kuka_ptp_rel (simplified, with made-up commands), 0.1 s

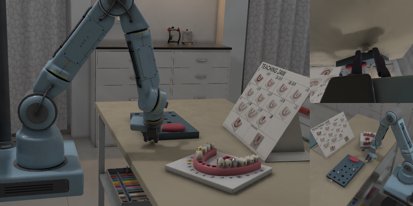R joints 8 29 -1 137 71 37 20, 443 44 23, 20 49 -85, -91 42 2, 25. Torso joints 523. Base. Camera 41 -1372 494, 26 94 -23, 96 -26 3

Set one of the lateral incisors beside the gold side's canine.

PTP_REL {A1 -0.21, A2 0.35, A3 0.17, A4 -0.08, A5 0.79, A6 -0.23, A7 -0.41}
